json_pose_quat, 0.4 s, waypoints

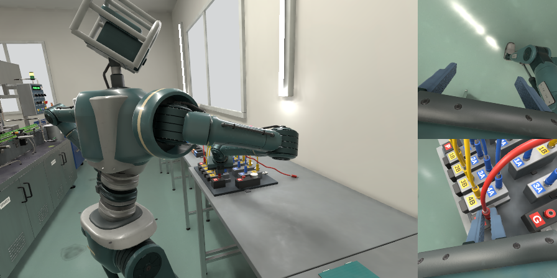R 453 -16 937, 48 47 -74, 71 -71 0, 12. L 88 404 791, 0 -1 -100, 0 -100 1, 110. Base. Camera -300 -683 1332, 70 68 -22, 68 -73 -6
{"right": {"position": [0.453, -0.016, 0.937], "rotation": [0.136, -0.861, -0.358, -0.334], "gripper": 0.012}, "left": {"position": [0.088, 0.404, 0.791], "rotation": [0.007, 1.000, 0.000, 0.000], "gripper": 0.110}, "base": [0.000, 0.000, 0.000]}

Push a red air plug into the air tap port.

{"right": {"position": [0.453, -0.016, 0.922], "rotation": [0.136, -0.864, -0.358, -0.328], "gripper": 0.000}, "left": {"position": [0.089, 0.404, 0.791], "rotation": [0.000, 1.000, 0.001, 0.000]}, "base": [0.000, 0.000, 0.001]}
